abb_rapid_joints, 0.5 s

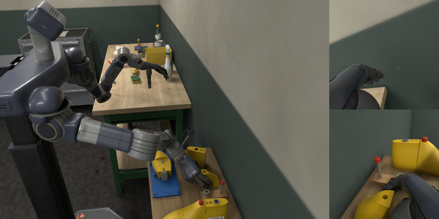R joints 13 77 -121 71 -145 87 2, 618 -181 18, 67 -3 -74, 2 -100 6, 52, tips 15 13 125, 24 80 125, 7 81 125, -10 40 59, -21 39 54. L joints 70 48 -46 123 37 -94 37, 472 344 247, 33 -13 -93, -87 -43 -25, 96, tips 15 12 123, 21 -106 124, 4 -106 125, -13 -107 122, -28 -104 102. Torso joints 607. Base. Camera 365 -938 823, 9 86 -51, 99 -12 -2
T_ROB_R: MoveAbsJ [13.3,76.7,-121.0,70.6,-145.0,86.7,2.2], vmax, fine, tool0;
T_ROB_R: g_MoveTo 52.4;
T_ROB_R: Set_thumb [15.5,13.0,124.6];
T_ROB_R: Set_index [23.9,79.7,125.3];
T_ROB_R: Set_middle [6.6,81.0,125.3];
T_ROB_R: Set_ring [-9.7,39.8,59.4];
T_ROB_R: Set_little [-21.2,39.3,54.0];
T_ROB_L: MoveAbsJ [69.8,48.0,-46.2,122.8,36.5,-93.5,37.5], vmax, fine, tool0;
T_ROB_L: g_MoveTo 96.0;
T_ROB_L: Set_thumb [15.0,12.0,123.1];
T_ROB_L: Set_index [21.1,-105.6,124.2];
T_ROB_L: Set_middle [4.0,-106.2,125.3];
T_ROB_L: Set_ring [-12.5,-106.9,121.5];
T_ROB_L: Set_little [-28.1,-104.4,102.2];
Set_torso [606.6];
Set_base [0.0,0.0,0.0];

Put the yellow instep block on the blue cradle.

T_ROB_R: MoveAbsJ [13.8,78.2,-120.4,72.3,-144.3,87.7,1.6], vmax, fine, tool0;
T_ROB_R: g_MoveTo 37.5;
T_ROB_R: Set_thumb [18.3,54.9,111.6];
T_ROB_R: Set_index [21.8,57.9,121.2];
T_ROB_R: Set_middle [6.0,59.1,119.2];
T_ROB_R: Set_ring [-9.8,40.8,57.5];
T_ROB_R: Set_little [-21.2,40.4,51.7];
T_ROB_L: MoveAbsJ [69.9,47.9,-46.2,122.9,36.6,-93.5,37.5], vmax, fine, tool0;
Set_base [0.1,0.2,0.0];
